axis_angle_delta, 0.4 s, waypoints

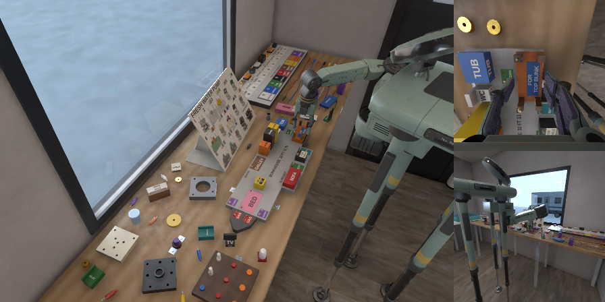R 530 -15 870, 0 0 -100, -94 -33 0, 56. Base. Camera -72 1039 1814, 53 -50 -69, -69 -72 0

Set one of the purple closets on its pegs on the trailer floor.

position: 2.9 -6.6 6.6; rotation: -0.05 0.01 -1.00 10.0; gripper: 4.1
base: 0.0 0.0 0.0
